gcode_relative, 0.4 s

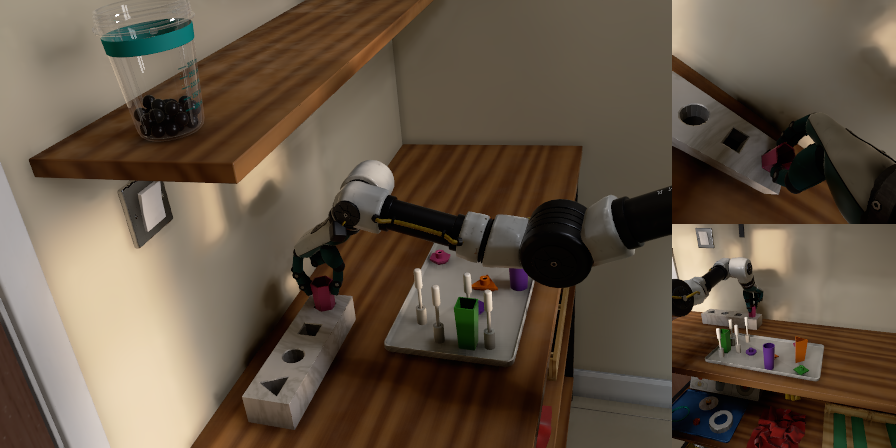R 702 -353 92, 1 -1 -100, 99 -11 1, 29, tips 15 24 124, 23 69 125, 6 69 125, -10 43 56, -22 42 51. Base. Camera 330 637 758, 28 -84 -46, -96 -25 -14

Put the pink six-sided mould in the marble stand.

G91 G1 X0.0 Y0.1 Z-4.0 A0.0 B0.0 C0.0 S15.6
M100 (thumb) -1.1 -9.5 2.4
M100 (index) 0.7 4.7 1.0
M100 (middle) 0.2 5.8 1.8
